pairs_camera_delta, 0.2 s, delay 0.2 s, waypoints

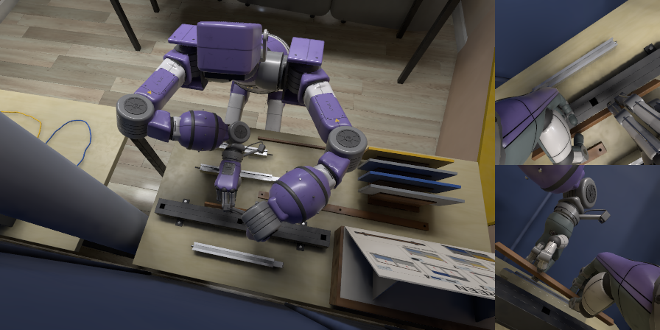R -51 126 838, -5 90 44, -22 42 -88, 4, tips 16 38 124, 24 57 125, 7 57 125, -10 41 58. L 29 143 833, 12 -38 92, 9 -91 -39, 9, tips 18 -30 107, 18 -63 107, 6 -44 66, -10 -38 59. Base. Camera 1657, -4 -42 -91

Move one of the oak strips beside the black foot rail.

R: position x=+0 y=+0 z=+0 grip=-4 thumb thumb_x=+1 thumb_y=+15 thumb_z=-6 index index_x=-2 index_y=-8 index_z=-3 middle middle_x=-2 middle_y=-9 middle_z=-4 ring ring_x=+0 ring_y=+0 ring_z=-1 | L: position x=-1 y=+1 z=-3 rotation rx=-0.5 ry=-0.1 rz=+0.1 grip=+8 thumb thumb_x=-1 thumb_y=+5 thumb_z=+0 index index_x=-1 index_y=-7 index_z=+0 middle middle_x=+0 middle_y=+1 middle_z=+7 ring ring_x=+0 ring_y=-2 ring_z=+6 | base forward=+0 left=+0 turn_left=+0.0
